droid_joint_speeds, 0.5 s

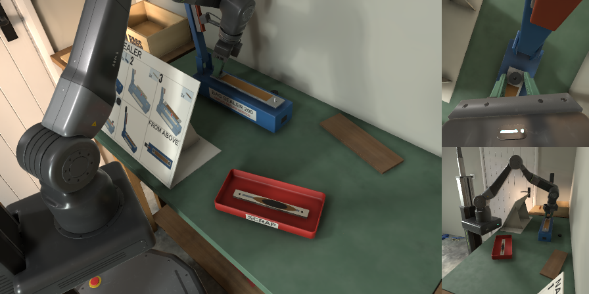R joints -28 53 63 20 70 -113, 573 286 105, -23 25 -94, 74 67 0, 37. Torso joints 482. Base. Camera 144 -604 736, 29 64 -71, 87 -48 -7

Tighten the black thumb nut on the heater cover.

[-0.02, -0.18, 0.36, 0.08, -0.62, 1.21, 0.81, 0.000, 0.000, 0.000, 0.000]
